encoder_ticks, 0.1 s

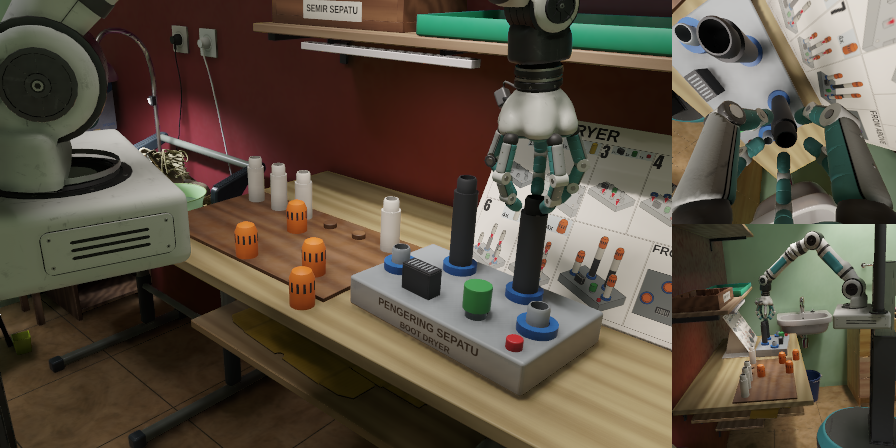R joints 12 33 94 0 48 60, 648 -121 973, 10 -2 -99, 31 -95 5, 52, tips 0 -34 146, 32 -10 147, 20 28 147, -20 27 146, -32 -10 147. Torso joints 693. Base. Camera -1 -692 1254, 47 80 -37, 87 -50 1
2180,2424,3112,2045,2589,2734,52,0,-34,146,32,-10,147,20,28,147,-20,27,146,-32,-10,147,693,0,0,2048

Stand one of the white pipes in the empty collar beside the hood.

2148,2386,3122,2038,2616,2742,52,0,-34,146,32,-10,147,20,28,146,-21,28,146,-33,-10,147,693,0,0,2048
